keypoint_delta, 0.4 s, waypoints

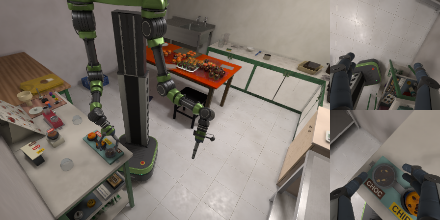R -323 930 722, 5 85 -53, -99 0 -10, 77, tips 0 -48 145, 12 46 146, -12 47 146. L 249 854 685, 1 100 -3, -45 -2 -89, 126, tips 0 75 145, 12 -74 147, -12 -74 147. Base. Camera 1022, 3 63 78, 100 -5 0

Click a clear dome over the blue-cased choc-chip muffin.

R393462433478496473469496515t500499500i500500500m500500500 L500500500 B500500500
